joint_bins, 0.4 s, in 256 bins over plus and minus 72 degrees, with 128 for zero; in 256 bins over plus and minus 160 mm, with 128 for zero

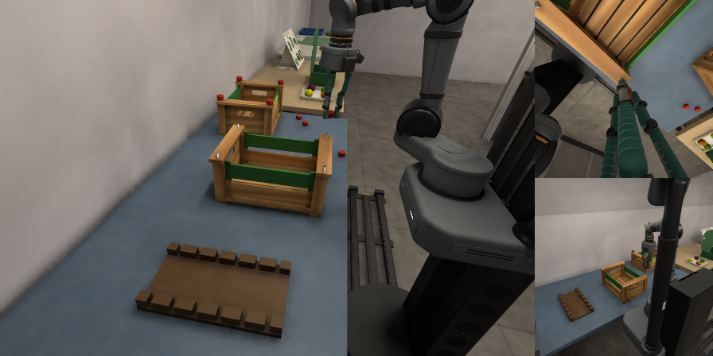R joints 60 -43 -2 107 -26 90 -133, 386 -209 1028, 0 1 -100, 100 -2 0, 27. Torso joints 682. Base. Camera 397 684 1361, 17 -81 -56, -97 -22 3

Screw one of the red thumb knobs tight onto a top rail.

128 128 128 131 130 124 130 0 128 128 128 128
